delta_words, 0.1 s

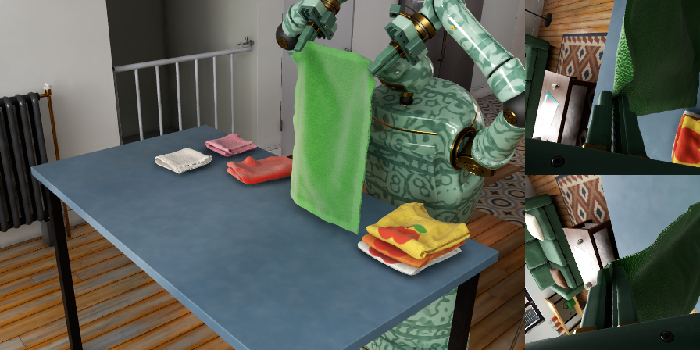R 100 293 1504, -50 71 -50, 55 71 45, 3. L 261 304 1319, -73 66 -17, 54 71 45, 4. Base. Camera 1553, 0 40 92, 100 0 0

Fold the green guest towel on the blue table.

R right 0 tipaway 0 close 3 L right 0 tipaway 0 close 4 B500500500
